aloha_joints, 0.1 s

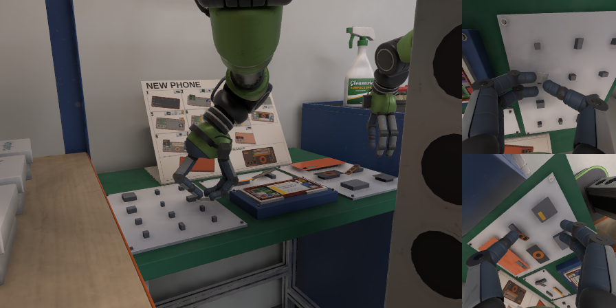R joints 13 -32 109 -17 -40 -153, 297 -292 86, 0 0 -100, -86 50 0, 66, tips 0 -42 145, 12 41 147, -12 41 147. L joints -30 -15 87 -42 -93 -62, 310 186 30, 1 10 -99, 14 99 10, 7, tips 0 14 130, 12 -12 131, -12 -7 129. Torso joints 824. Base. Camera -282 428 271, 87 -44 -23, -46 -89 -2
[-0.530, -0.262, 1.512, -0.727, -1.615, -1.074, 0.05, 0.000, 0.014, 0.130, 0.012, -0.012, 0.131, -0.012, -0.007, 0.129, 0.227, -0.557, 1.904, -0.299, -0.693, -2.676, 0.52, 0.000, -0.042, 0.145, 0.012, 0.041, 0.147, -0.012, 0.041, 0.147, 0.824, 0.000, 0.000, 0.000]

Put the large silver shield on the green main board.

[-0.546, -0.262, 1.524, -0.726, -1.626, -1.079, 0.00, 0.000, 0.011, 0.129, 0.012, -0.008, 0.128, -0.012, -0.007, 0.129, 0.227, -0.557, 1.904, -0.299, -0.693, -2.676, 0.52, 0.000, -0.042, 0.145, 0.012, 0.042, 0.147, -0.012, 0.041, 0.147, 0.824, 0.000, 0.000, 0.000]
